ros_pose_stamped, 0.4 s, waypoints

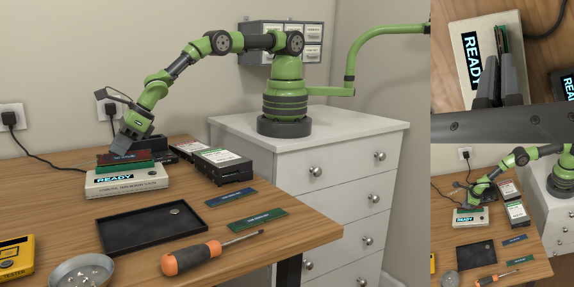R 397 -359 93, 34 -46 -82, -80 -60 0, 4. Camera 1043 106 332, -91 -30 -29, -31 95 -1
pose: {position: {x: 0.3975, y: -0.3595, z: 0.0933}, orientation: {x: 0.852, y: -0.427, z: 0.271, w: 0.137}}
gripper: {position: 0.0042}

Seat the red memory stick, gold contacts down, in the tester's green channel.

pose: {position: {x: 0.3978, y: -0.3581, z: 0.0786}, orientation: {x: 0.852, y: -0.427, z: 0.271, w: 0.137}}
gripper: {position: 0.0000}
